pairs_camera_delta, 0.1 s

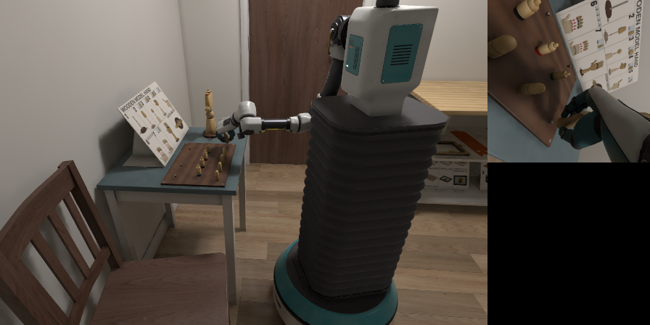R -81 -111 1383, 6 45 89, -100 -3 8, 13, tips 15 31 124, 24 59 126, 6 58 125, -10 42 56, -22 42 51. Base. Camera 1366, -2 -87 -50

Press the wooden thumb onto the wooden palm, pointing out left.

position x=-11 y=-47 z=-21 rotation rx=-0.1 ry=+0.1 rz=-0.1 grip=-13 thumb thumb_x=+2 thumb_y=+16 thumb_z=-5 index index_x=-1 index_y=-8 index_z=-2 middle middle_x=+0 middle_y=-7 middle_z=-3 ring ring_x=+1 ring_y=+0 ring_z=+0 little little_x=+1 little_y=-1 little_z=+0 | base forward=+0 left=+0 turn_left=+0.0
